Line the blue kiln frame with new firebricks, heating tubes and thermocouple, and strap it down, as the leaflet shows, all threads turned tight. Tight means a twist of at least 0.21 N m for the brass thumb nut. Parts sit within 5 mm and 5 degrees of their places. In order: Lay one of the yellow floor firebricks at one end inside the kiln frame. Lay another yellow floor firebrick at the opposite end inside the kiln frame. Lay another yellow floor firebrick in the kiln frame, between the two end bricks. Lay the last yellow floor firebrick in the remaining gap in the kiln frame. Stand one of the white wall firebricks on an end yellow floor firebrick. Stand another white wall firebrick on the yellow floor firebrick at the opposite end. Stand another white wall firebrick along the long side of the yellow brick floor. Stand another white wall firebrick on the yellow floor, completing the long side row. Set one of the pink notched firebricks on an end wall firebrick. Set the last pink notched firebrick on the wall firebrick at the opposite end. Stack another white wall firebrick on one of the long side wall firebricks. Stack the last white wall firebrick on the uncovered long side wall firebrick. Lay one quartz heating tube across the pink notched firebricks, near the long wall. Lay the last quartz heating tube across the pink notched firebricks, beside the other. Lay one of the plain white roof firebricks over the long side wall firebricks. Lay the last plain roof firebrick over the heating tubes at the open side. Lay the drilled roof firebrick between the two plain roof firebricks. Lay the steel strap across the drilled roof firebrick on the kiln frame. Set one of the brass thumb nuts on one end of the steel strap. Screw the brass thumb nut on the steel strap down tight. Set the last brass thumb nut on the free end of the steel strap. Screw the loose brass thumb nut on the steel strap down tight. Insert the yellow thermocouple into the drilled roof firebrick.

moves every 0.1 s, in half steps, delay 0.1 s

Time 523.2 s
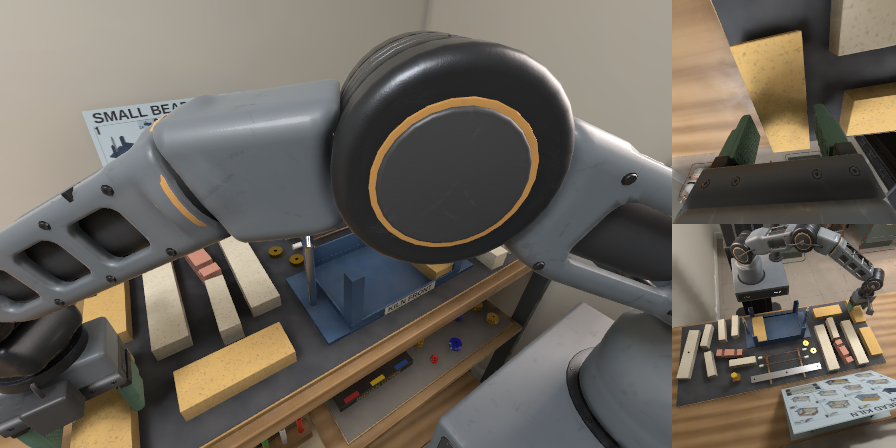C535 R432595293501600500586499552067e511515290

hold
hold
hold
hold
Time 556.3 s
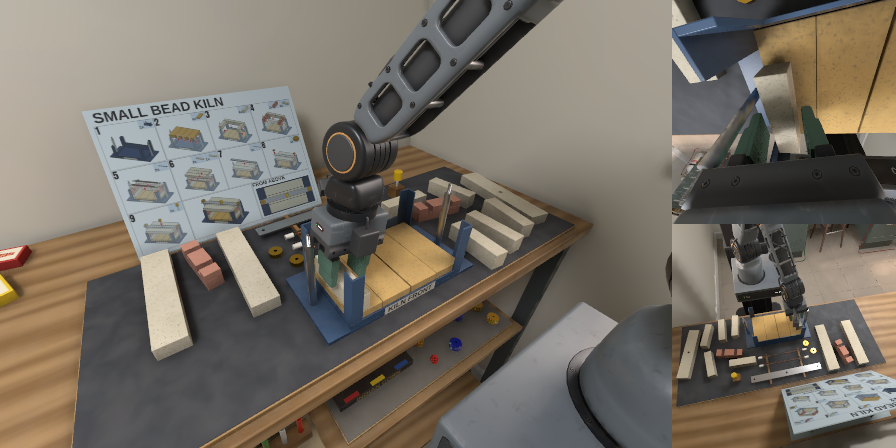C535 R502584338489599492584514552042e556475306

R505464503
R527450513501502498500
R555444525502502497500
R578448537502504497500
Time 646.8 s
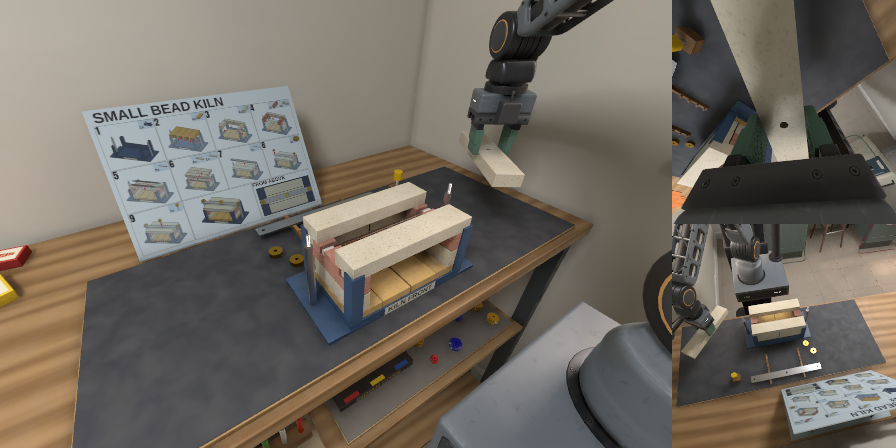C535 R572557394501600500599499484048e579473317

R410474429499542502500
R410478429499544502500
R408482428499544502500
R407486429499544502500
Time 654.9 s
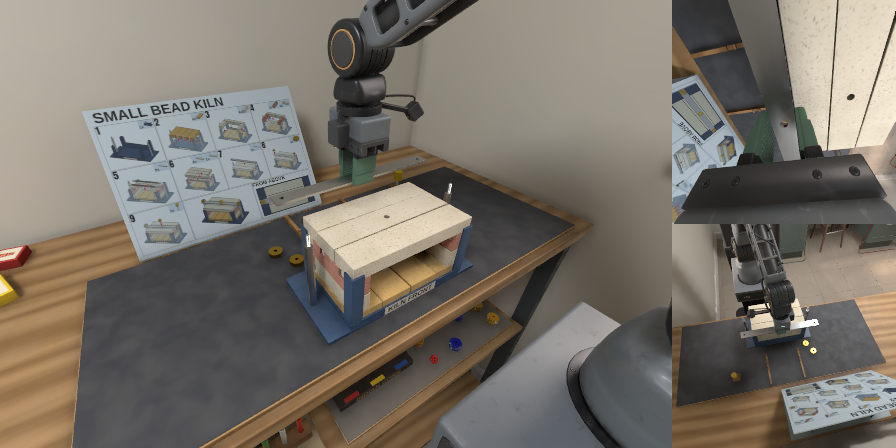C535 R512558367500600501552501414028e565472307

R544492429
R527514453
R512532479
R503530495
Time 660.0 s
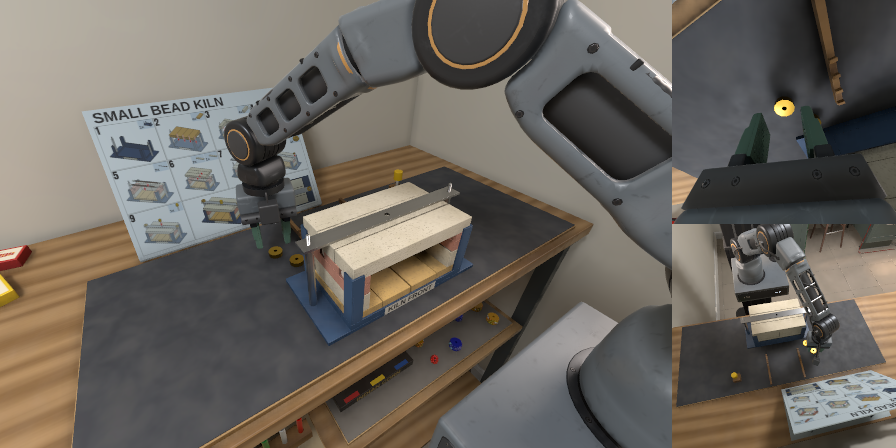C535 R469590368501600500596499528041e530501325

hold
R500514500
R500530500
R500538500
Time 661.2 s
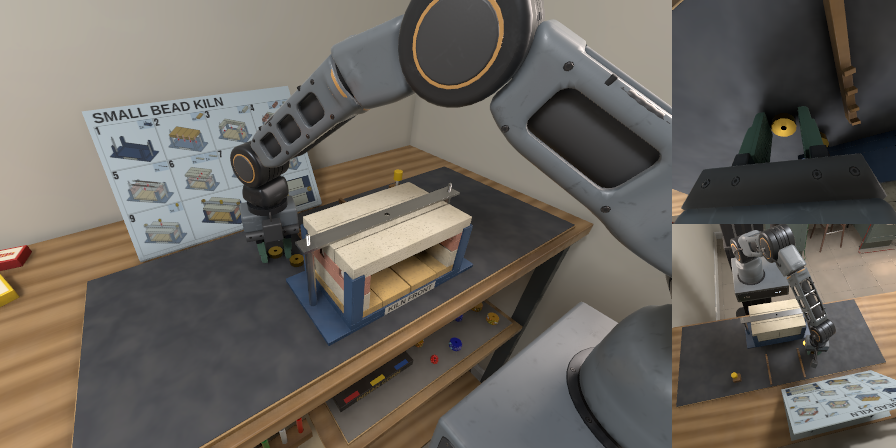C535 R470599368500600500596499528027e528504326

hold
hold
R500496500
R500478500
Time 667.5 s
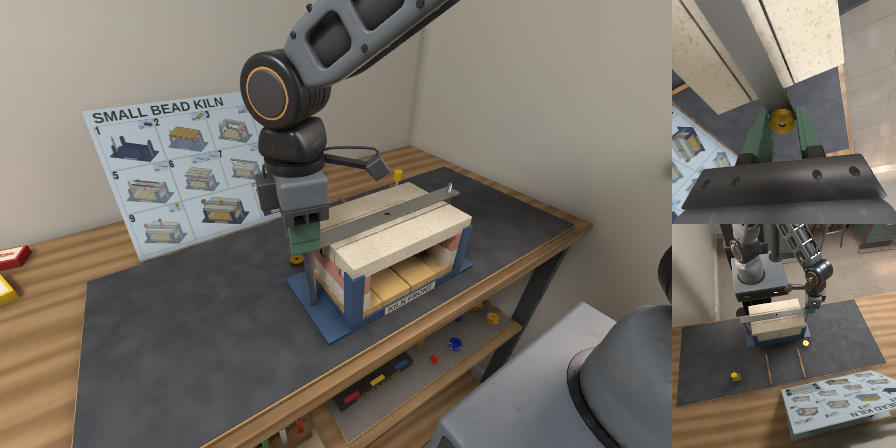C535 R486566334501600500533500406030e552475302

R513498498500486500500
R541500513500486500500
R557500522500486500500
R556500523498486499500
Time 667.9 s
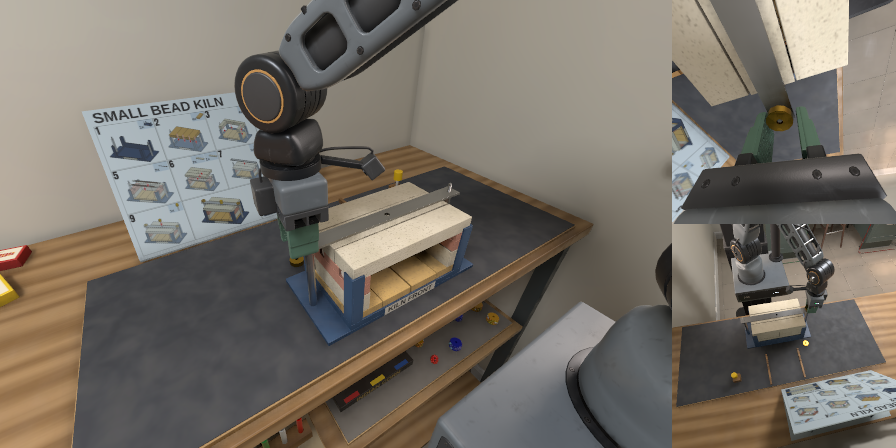C535 R490566335500600500543500410031e556473301

R531500523498488499500
R504500516500488500500
R474500501500486500500
R456500481501486498500
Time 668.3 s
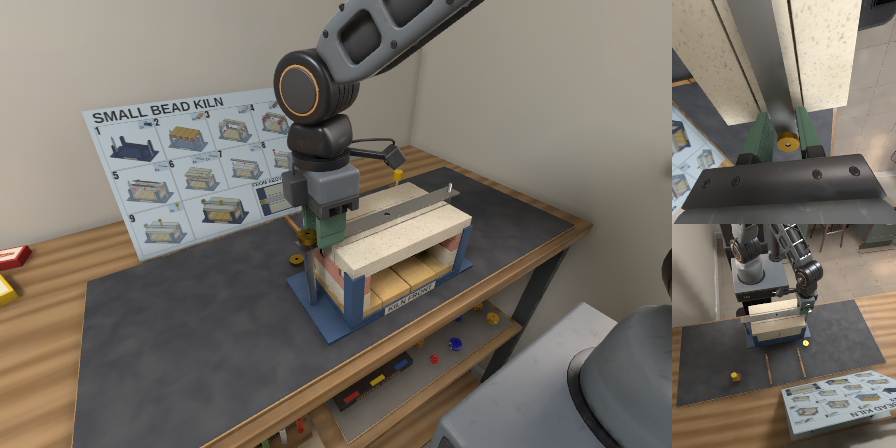C535 R495566339500600500552500414031e557474302

R444500469502488501500
R449500468501488503500
R474500473499488502500
R501500482500486500500
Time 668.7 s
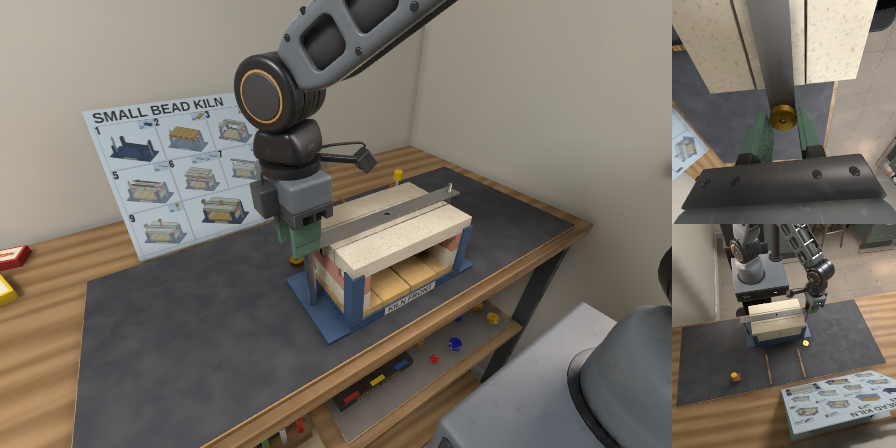C535 R485566333500600500560500420030e552475301

R527498505500486500500
R541498529500486500500
R548500540500488500500
R545500538500488500500
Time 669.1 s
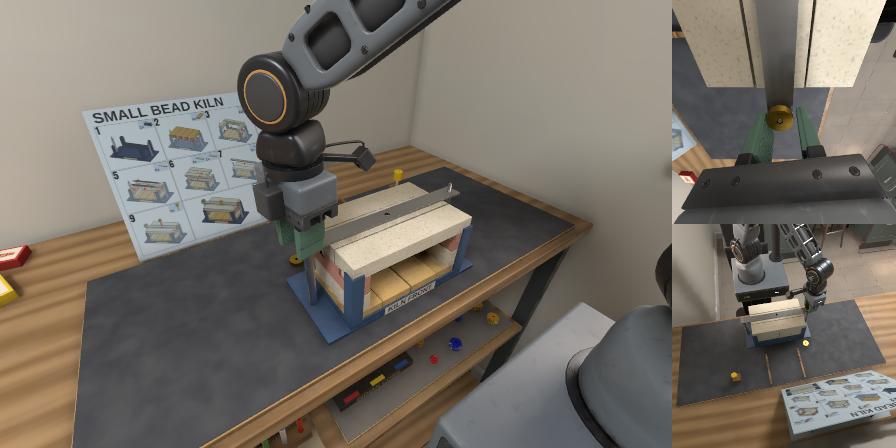C535 R490566336500600500568500427031e556474302

R522500529499488497500
R497500517501488498500
R475500492500486500500
R464500467500486500500
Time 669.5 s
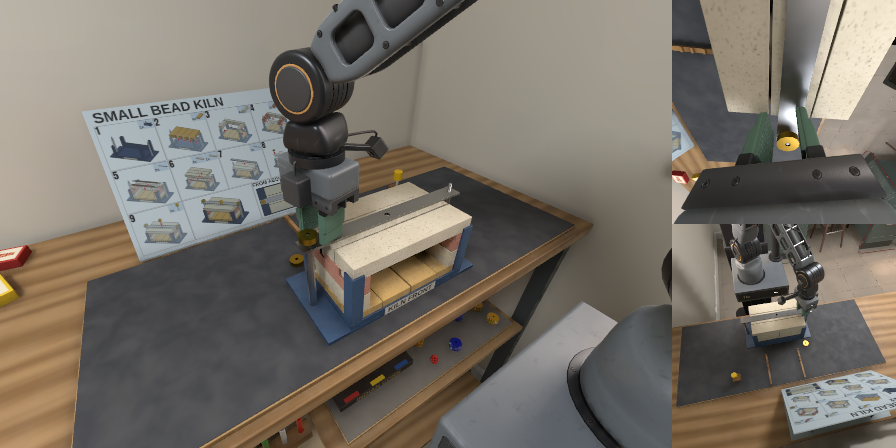C535 R493566341501600500575499434031e556474303

R457500454502488501500
R462500454501488503500
R483500467499486502500
R506500485500486500500
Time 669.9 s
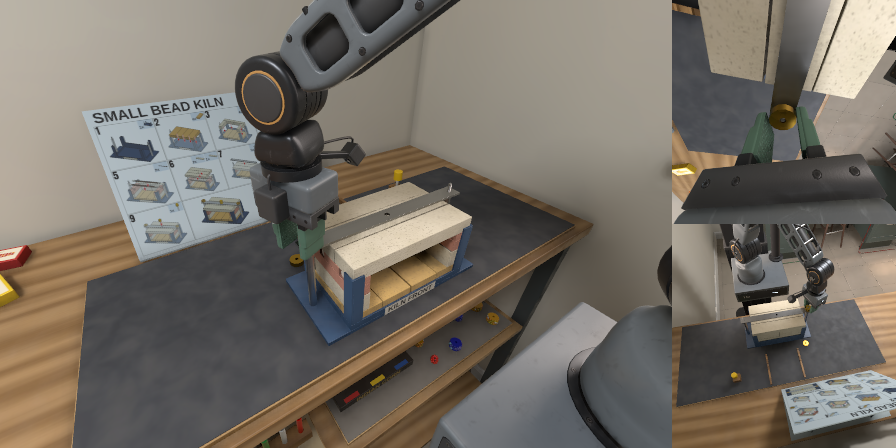C535 R486566331500600500582500442030e553475301

R524498514500488500500
R531500539500488500500
R535500551498488499500
R531498550498488499500
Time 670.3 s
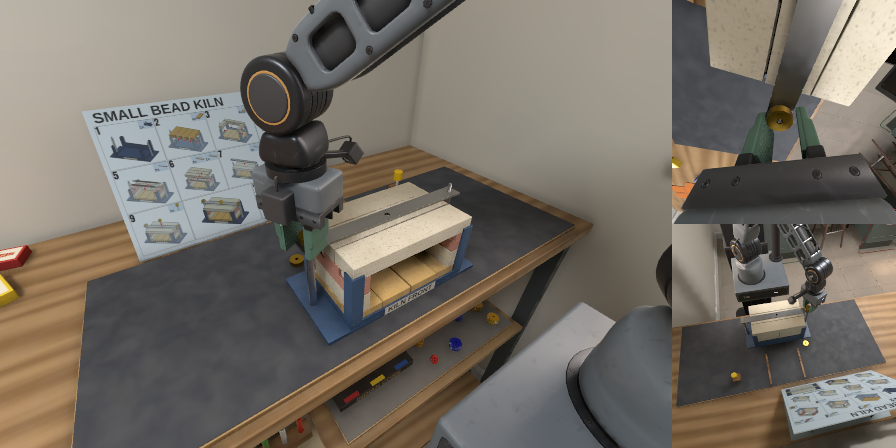C535 R490566336500600500587500451031e556474302

R512498535500486500500
R494500515500486500500
R479500485501486498500
R475500460501488498500
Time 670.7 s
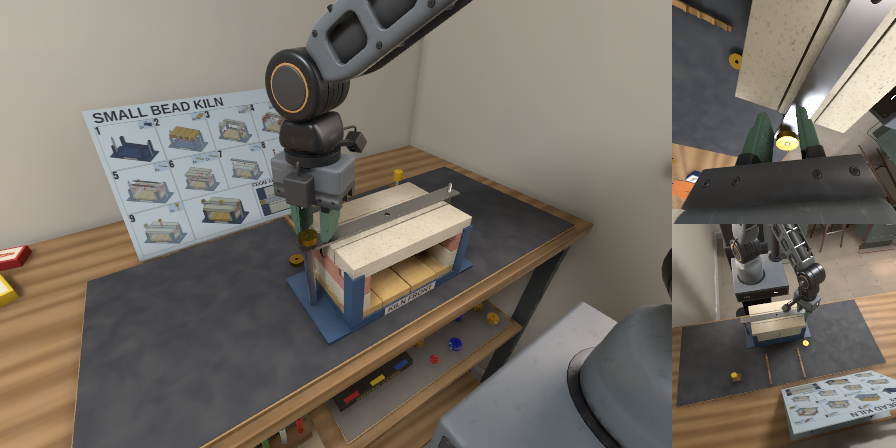C535 R492566341501600499592499460031e555474304

R472500444502488501500
R477500445501488503500
R494500462499486502500
R511500485500486500500
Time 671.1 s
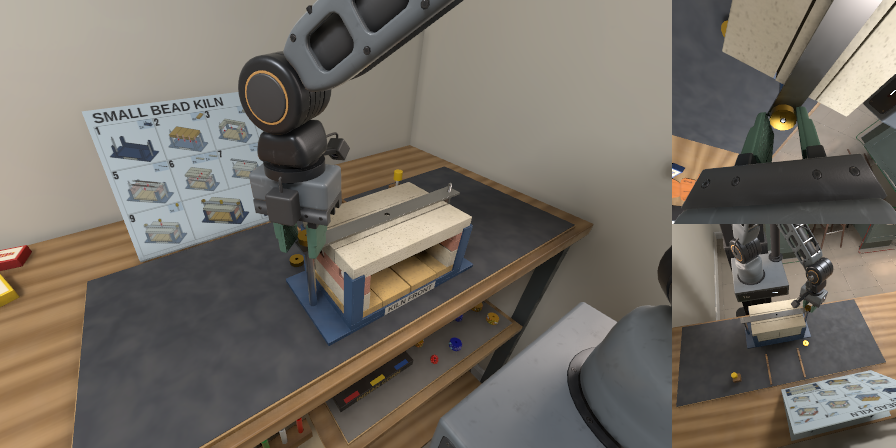C535 R488566331501600500595500469030e555474300

R519498518500488500500
R518500545500488500500
R517500561498488499500
R516500560498488499500
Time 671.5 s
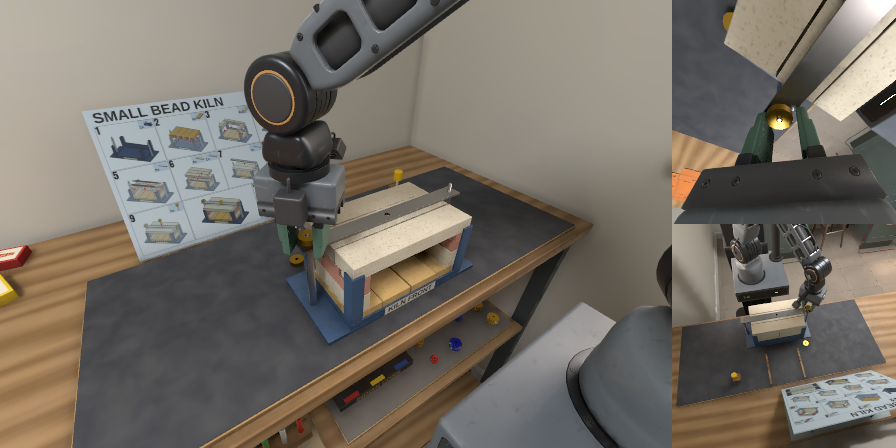C535 R490566336500600500598500480031e555474302

R503500539501488498500
R488500512501486498500
R484500477500486500500
R489500452500486500500
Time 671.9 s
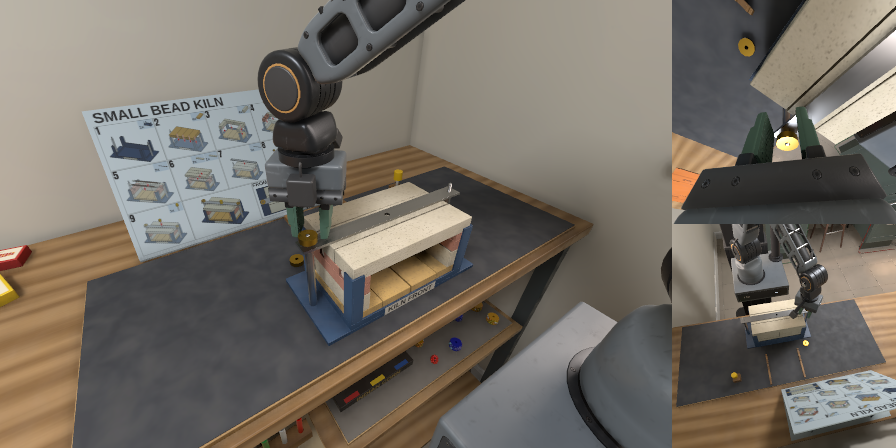C535 R490566342501600500599499489031e554475304

R493500440502488501500
R495500441500488500500
R506500462499486502500
R513500489499486502500
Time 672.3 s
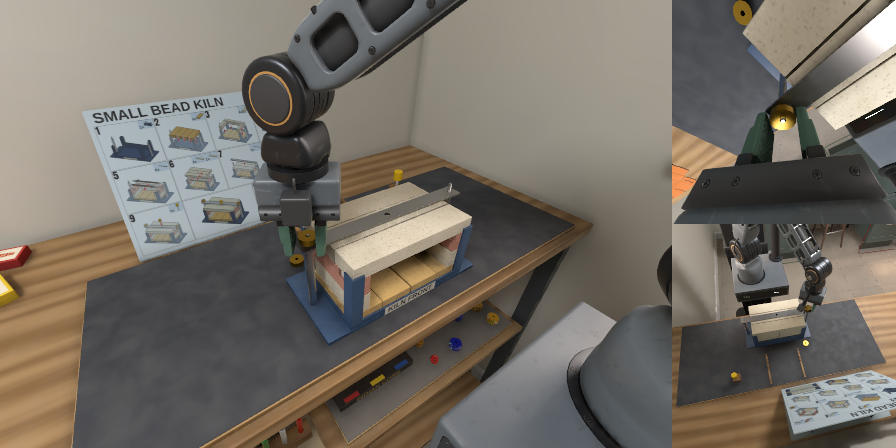C535 R489566330501600500600499500030e556473300

R512500523499488502500
R503498550500488500500
R499498562501488498500
R497500561500486500500
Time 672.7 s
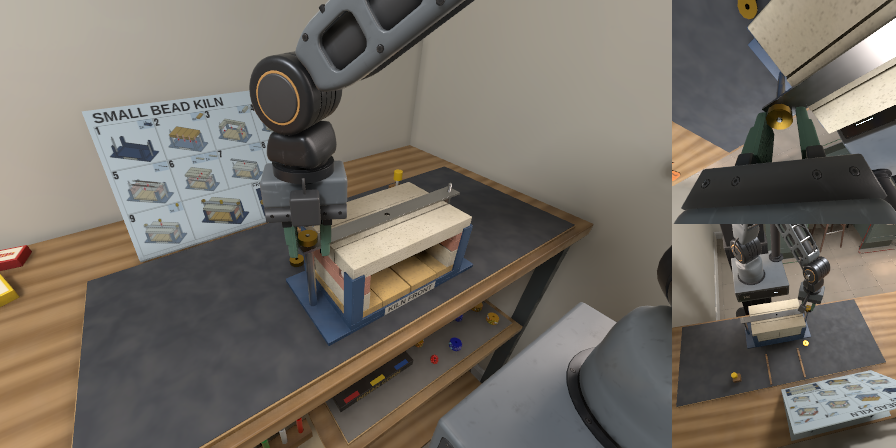C535 R490566336500600500600500510030e555474302

R489500538500486500500
R486500508500488500500
R492500474501488498500
R504500449501486498500
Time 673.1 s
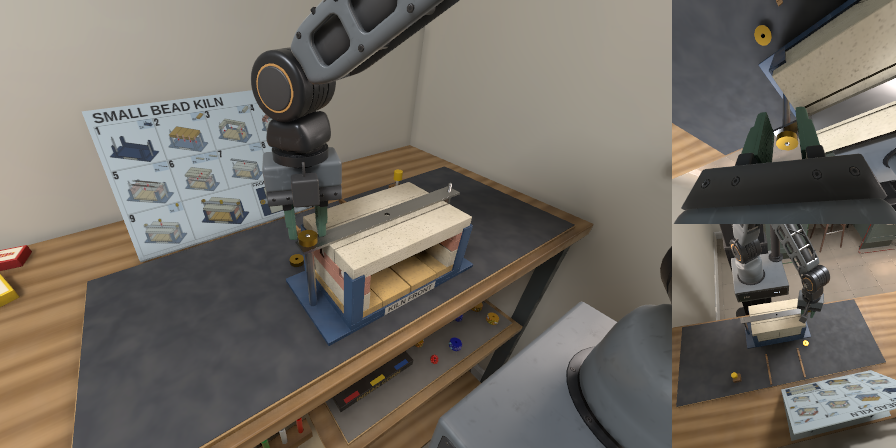C535 R488566341500600500598500520031e553475304

R510498439500486500500
R513498443499488502500
R517500466499488502500
R517500494500486500500
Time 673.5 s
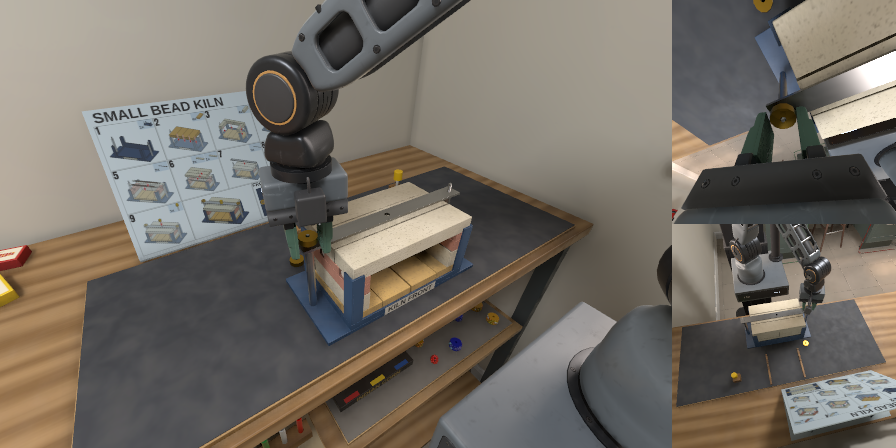C535 R491566330501600500596499530030e557473299

R504500528500486500500
R488500548500486500500
R479500560500488500500
R479500555500488500500
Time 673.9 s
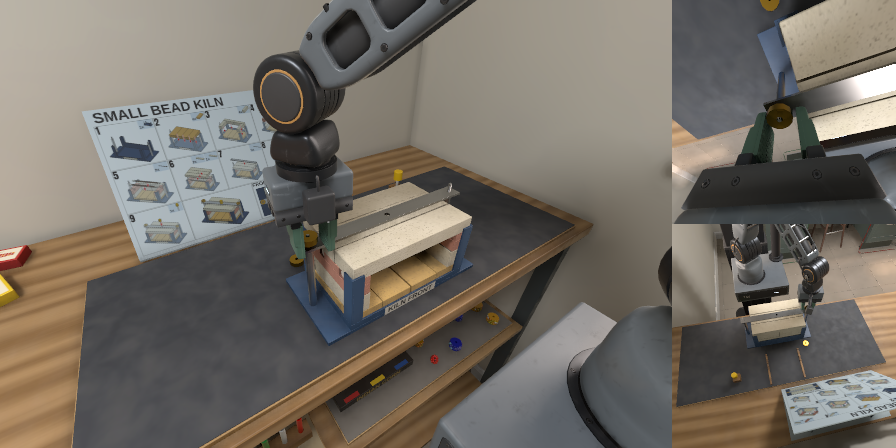C535 R490566336500600500592500540031e555474303

R478500534500488500500
R483500506501488498500
R501500475500488500500
R518500453502486501500
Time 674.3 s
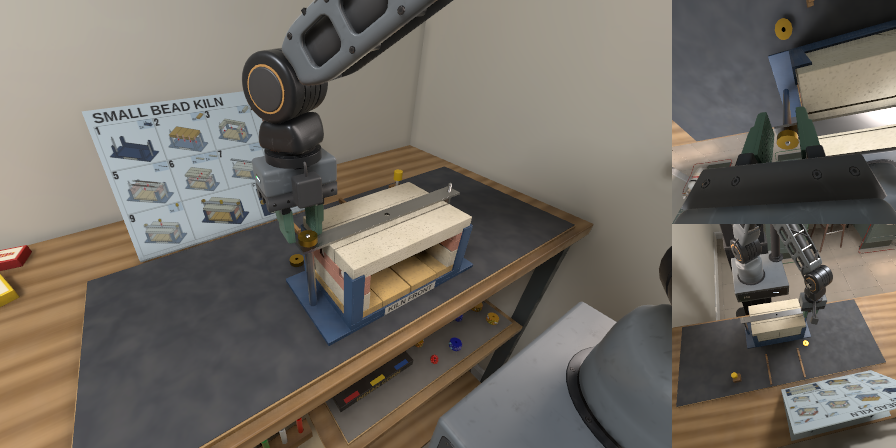C535 R487566341501600500587499548031e552476304

R531500444500486500500
R528500452500488500500
R509500489500488500500
R489500523498488499500
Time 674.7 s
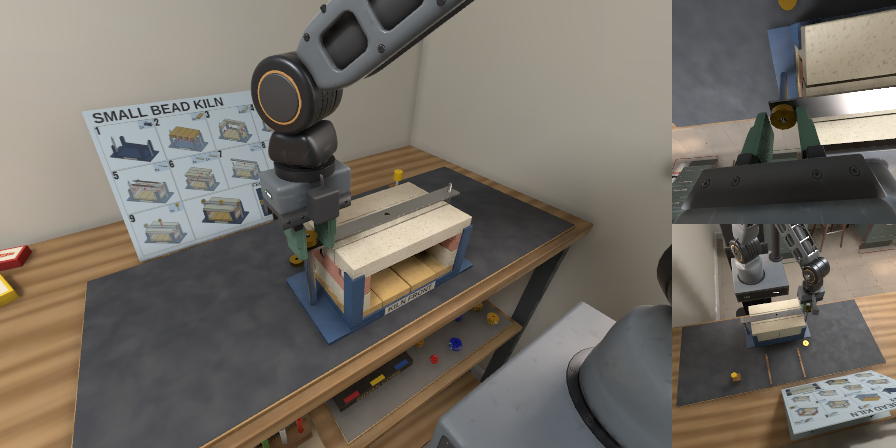C535 R492566332500600501582499557030e557473300

R483500529500492500500
R494500515
hold
hold
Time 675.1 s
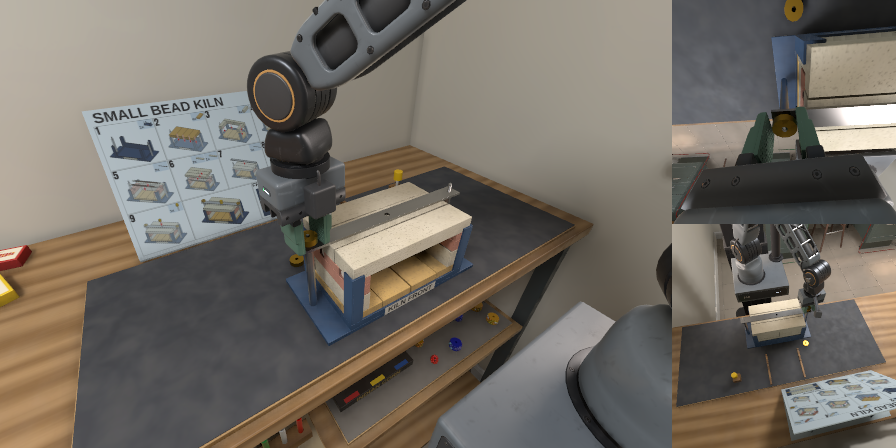C535 R490566336501600500579499561030e555474302

hold
hold
R500500500500500500485
hold
hold
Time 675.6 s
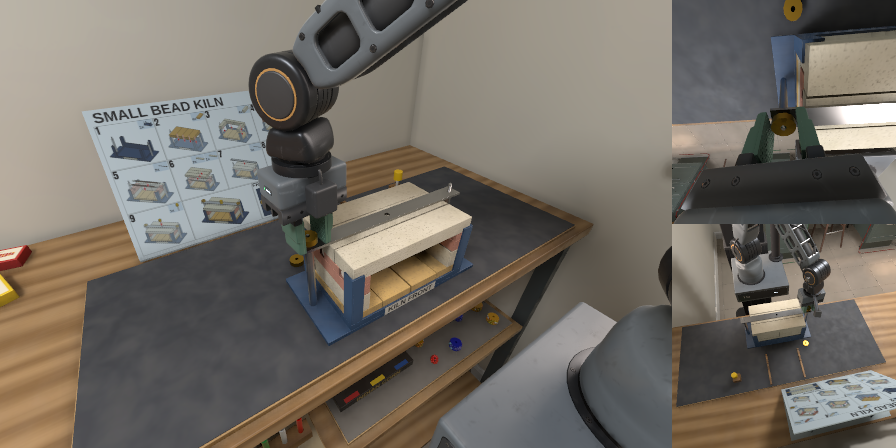C535 R490566336501600500579499561030e555474302

hold
hold
hold
R500500500500508500500
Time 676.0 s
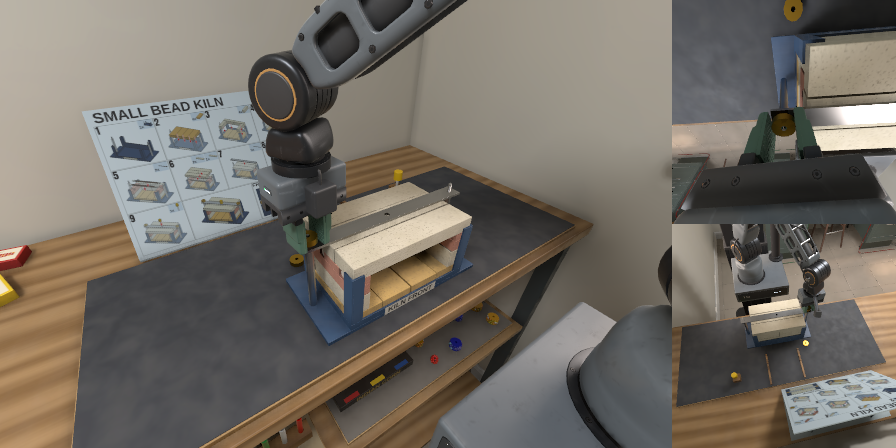C535 R490566336501600500579499561027e555474302

R500500500500524500500
R500500500500528500500
hold
hold
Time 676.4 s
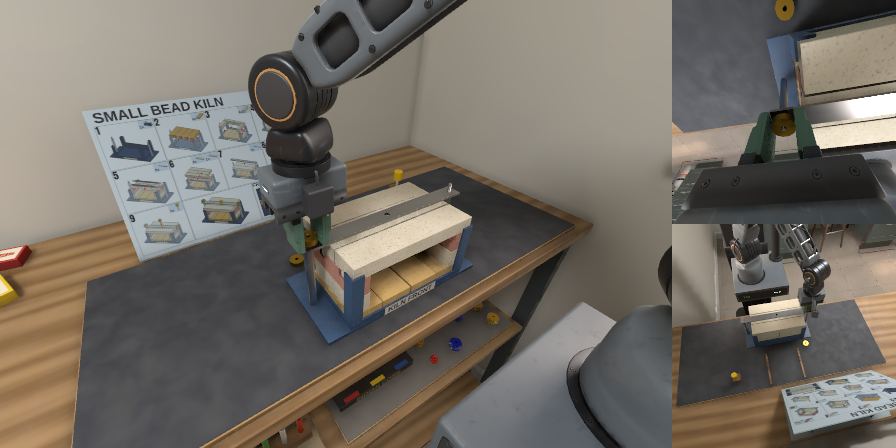C535 R490566336501600500587499549026e555474302

hold
R500500500500548500500
R500500500500596500500
R502500501500614500500
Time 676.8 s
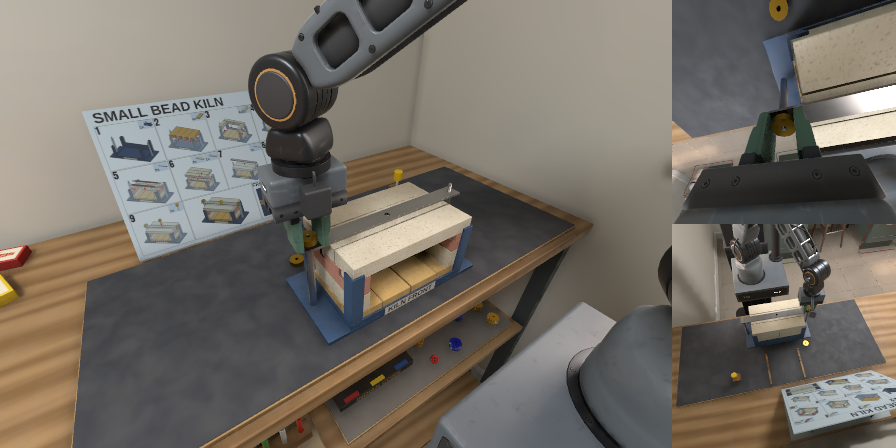C535 R490566336501600500596499527025e555474302

R500500500500458500500
hold
hold
hold
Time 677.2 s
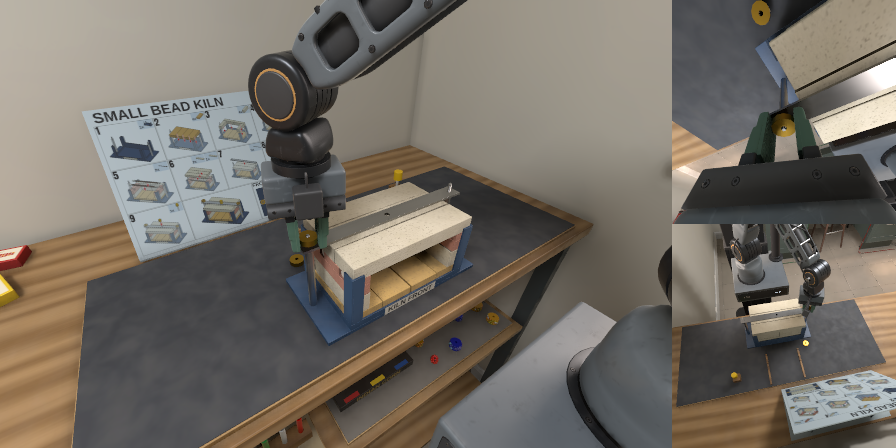C535 R490566336501600500594499533025e555474302

hold
R500500500500514500500
R500500500500528500500
R500500500500524500500
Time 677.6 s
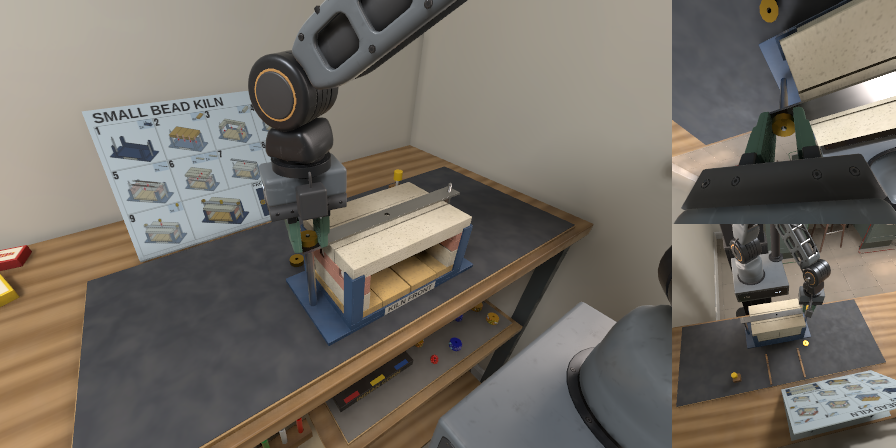C535 R490566336501600500596499528025e555474302

hold
hold
R500500500500504500511
hold
hold
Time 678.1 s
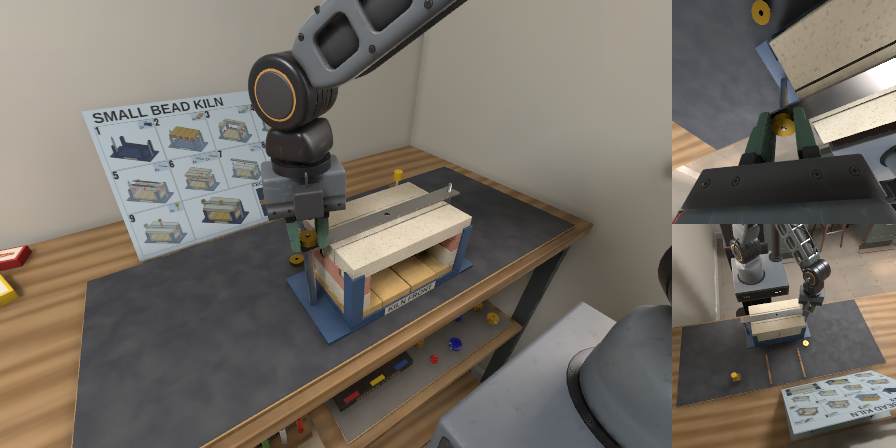C535 R490566336501600500598499522025e555474302

hold
R499496502500502500504
R498480508498500499500
R493466519494498499500
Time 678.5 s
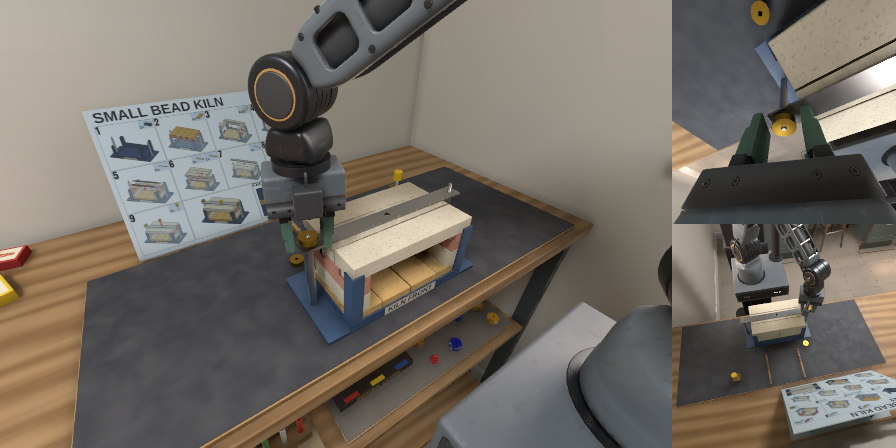C535 R490565336501600500598499521040e555474302

R483466548484492495500
R472478579477484491500
R465504595471482490500
R467532592470482492500
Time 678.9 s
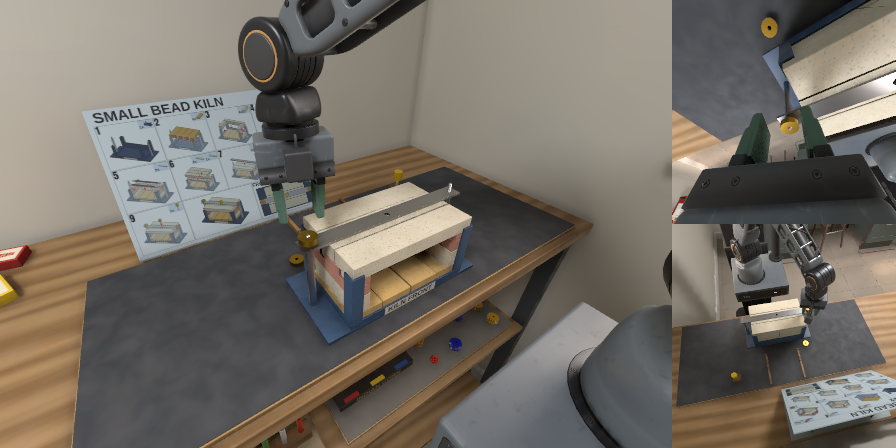C535 R485559348506599487596498529040e546481313

R476560569478486494500
R485580542488492497500
R493596519
R499600506
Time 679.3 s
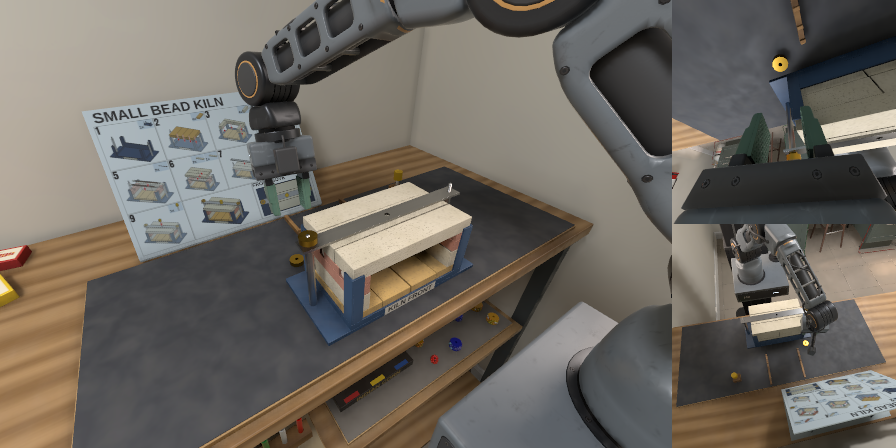C535 R481573361511596473593499537040e536496325

R500580500500500500500
R501554498
R501526498
R500508500
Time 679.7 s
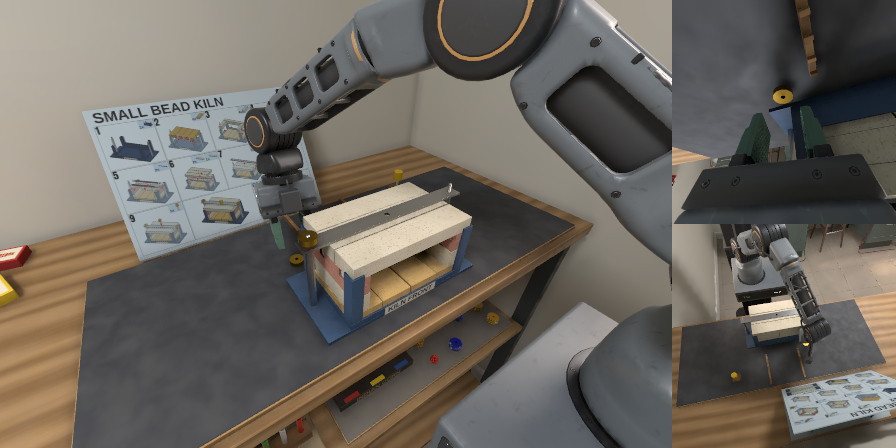C535 R481588362511596473593499537040e533500328

hold
hold
R500514500
R502530501
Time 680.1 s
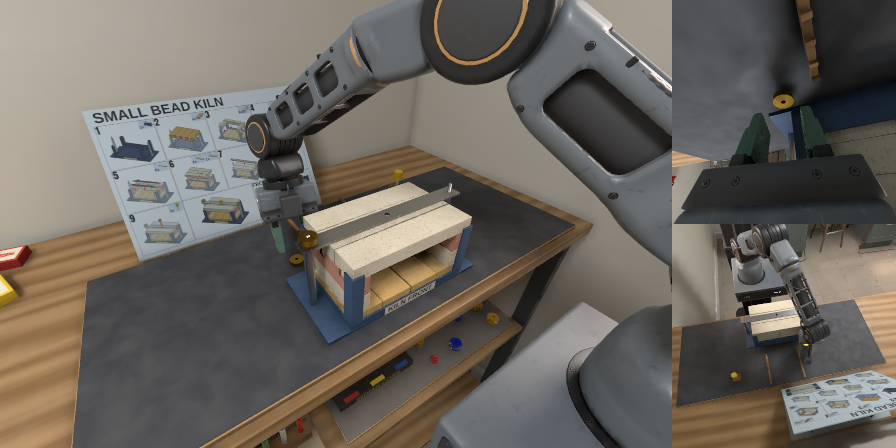C535 R481589362511596474593500537040e532501328

R502538501
R500536500
R501526498
R500514500500500500473
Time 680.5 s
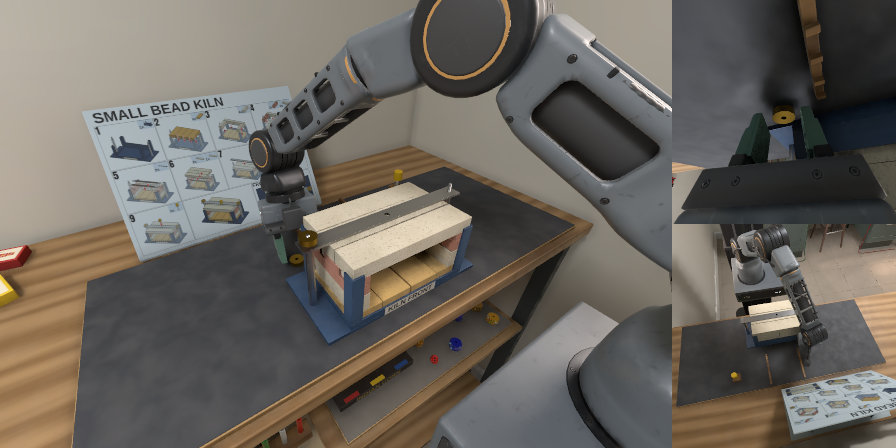C535 R481597362511596473593499537040e531504329

R500506500
hold
hold
hold
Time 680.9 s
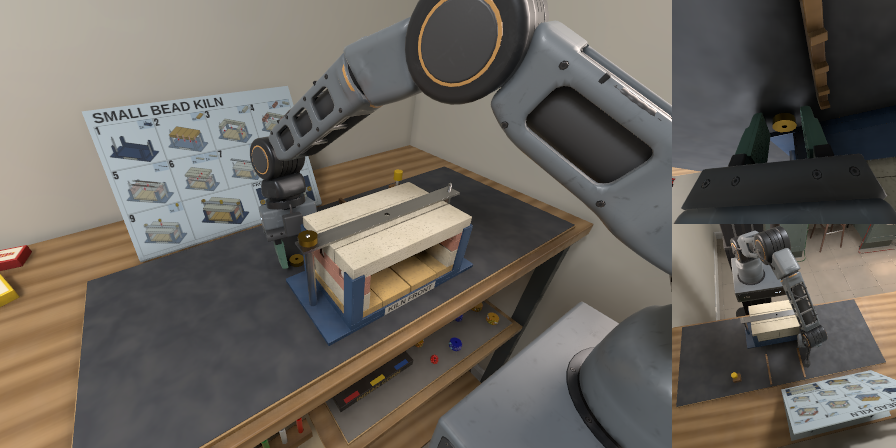C535 R481598362511596473593499537038e530505330

hold
hold
hold
R500496500
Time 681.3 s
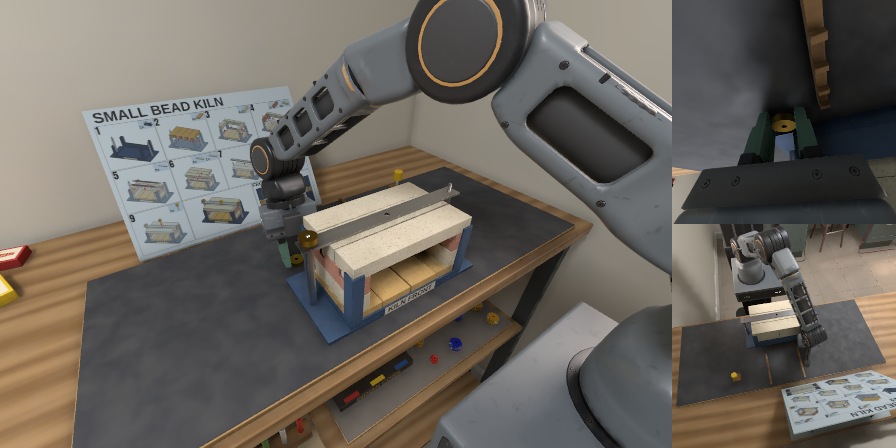C535 R481598362511596473593499537027e530505330

R500478500
R500452500
R502418501
R502392501
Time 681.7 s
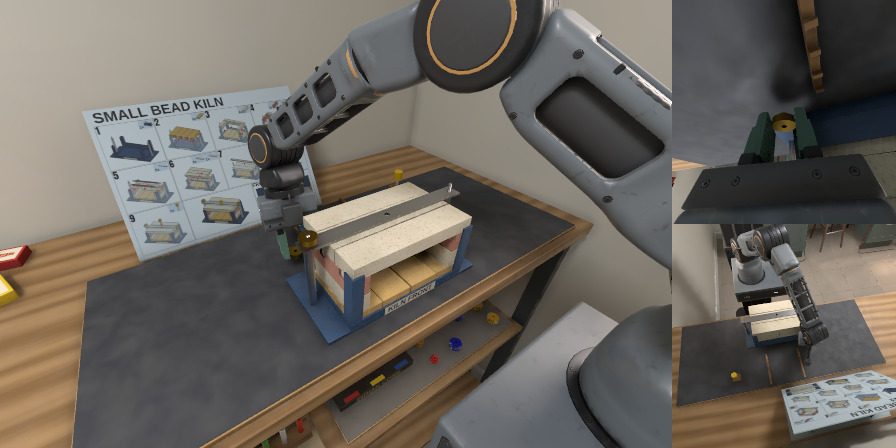C535 R481588362511596473593500537027e533500328

R508382502502496501500
R521384503501486503500
R547398507502468504500
R570414511506452506500
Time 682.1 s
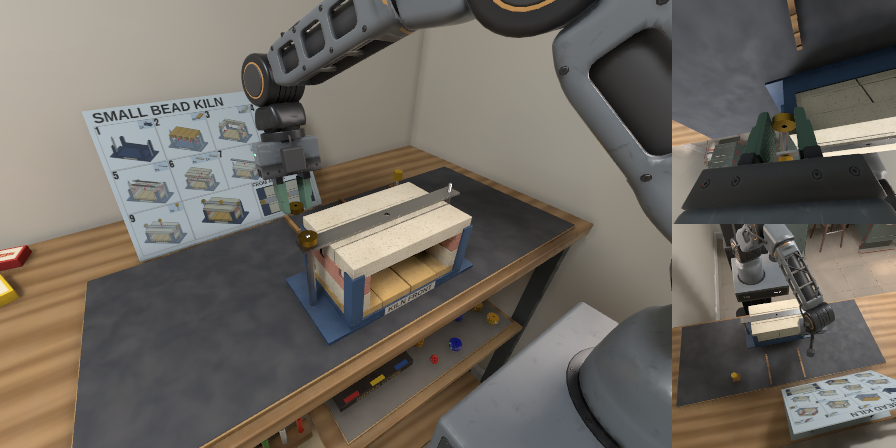C535 R486563363512596476588501548027e541489322

R585430513508440507500
R591442514506436506500
R593454515505434503500
R595462516506430501500
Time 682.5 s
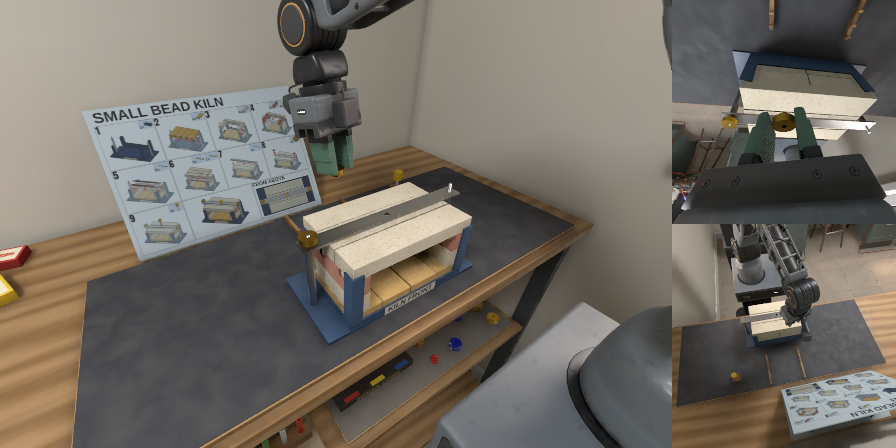C535 R505550365515598487557502582027e555478314

R598468515505430499500
R598472515504430498500
R598480515503428495500
R599488516502428492500
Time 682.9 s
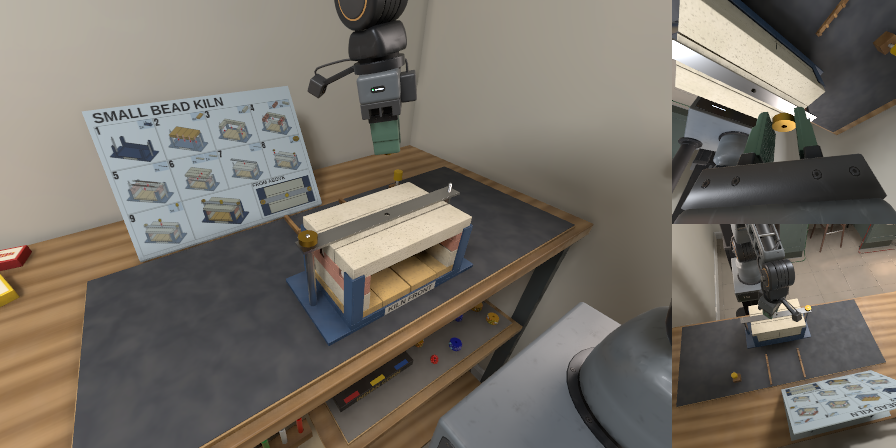C535 R526544368520598500507499600027e568471306

R599498516503428490500
R595512516502432489500
R582534514500440488500
R563554511502454489500
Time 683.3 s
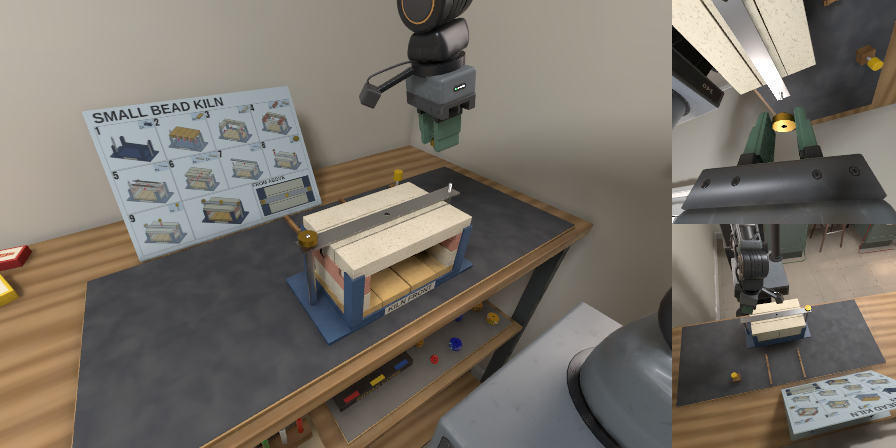C535 R546546371524596511458500591027e576469298

R535558507501474494500
R512548503
R502528501
hold
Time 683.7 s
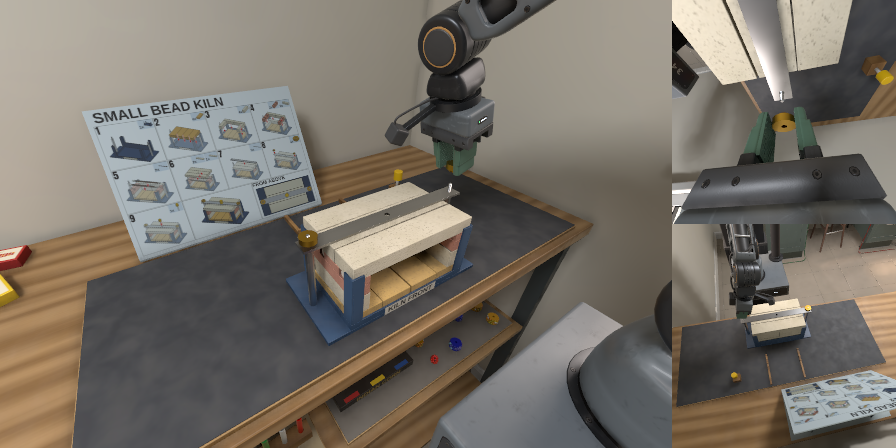C535 R551556372525596514448501586027e576469300

hold
hold
R500510500
R501520498
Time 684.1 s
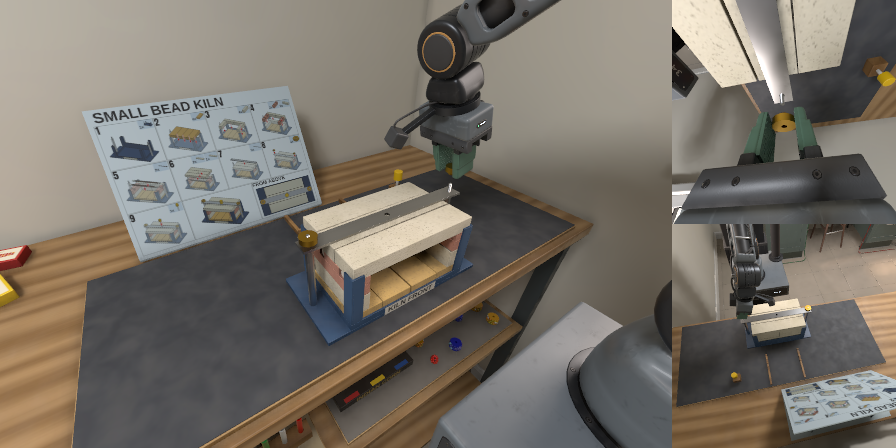C535 R551557372525596515448500586027e575469300

R501520498
R500514500
R500510500
R500508500
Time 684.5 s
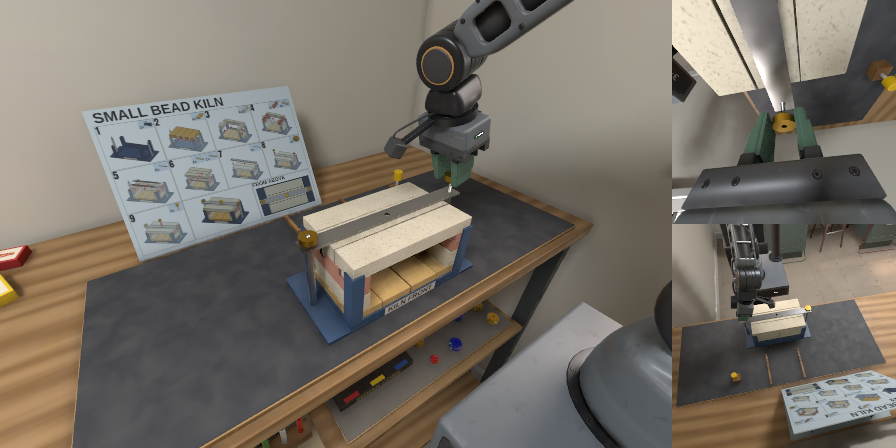C535 R551560372525596514448500586027e575469301

R500506500
R500504500
R500502500
hold
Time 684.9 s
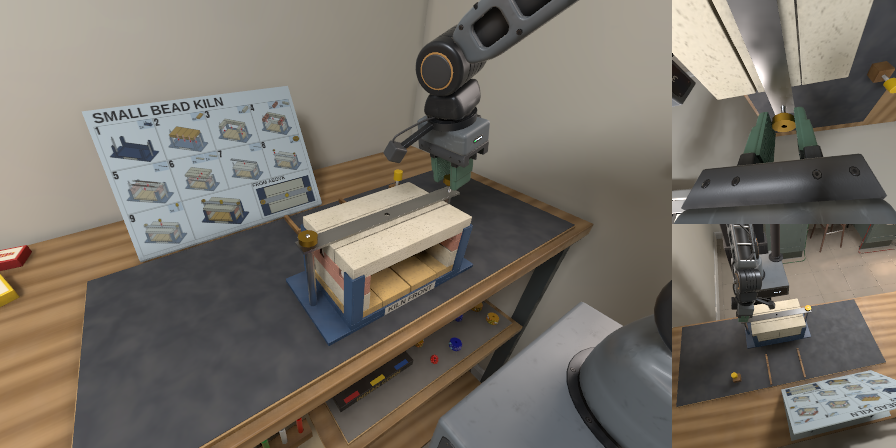C535 R551562372525596515448500586027e574469302

hold
R500504500
R500508500
R500510500
R500508500500500500510
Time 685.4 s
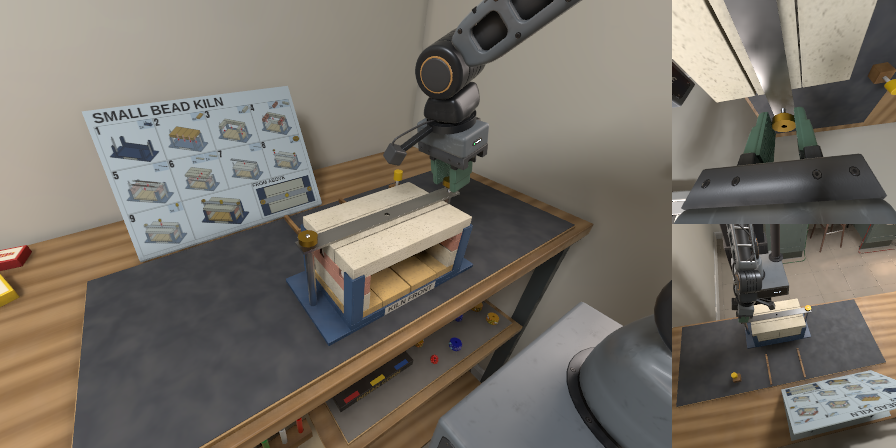C535 R551563372525596515448500586027e574470303

R500506500500500500507
hold
hold
R500500500499500502500
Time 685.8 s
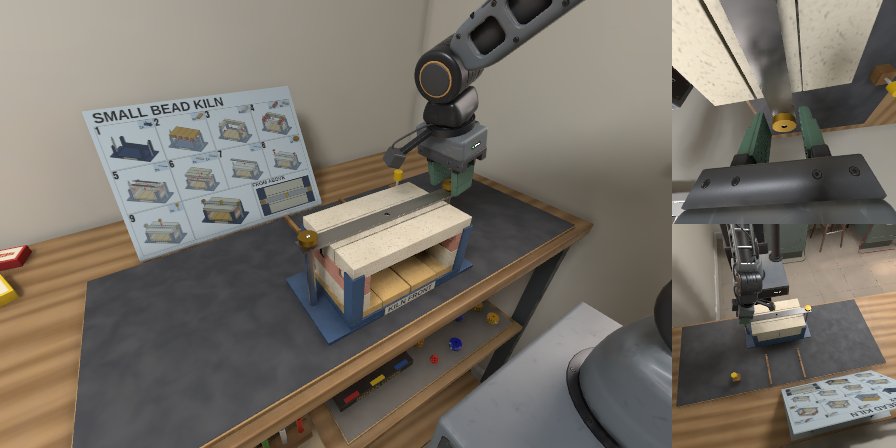C535 R551564372525596515448500586036e574470303

R500502500492500514500
R500504500485500526500
R502504501481500533500
R499504502482498531500
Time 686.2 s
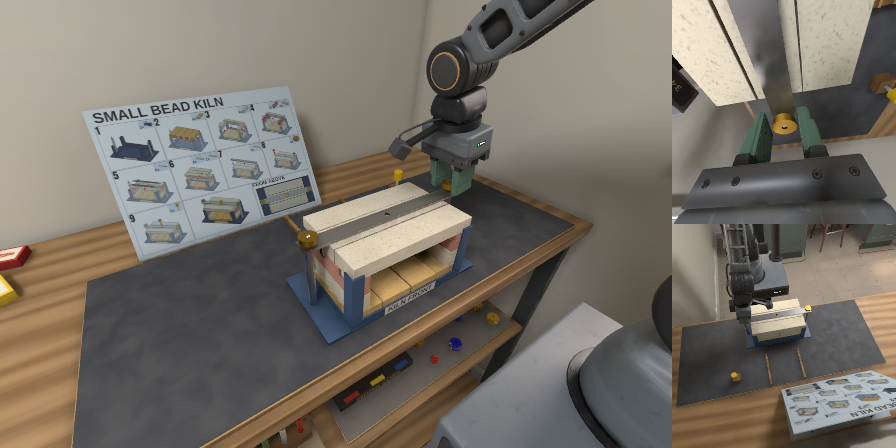C535 R551565372509599505448500586034e575470304

R499502502489498519500
hold
hold
hold
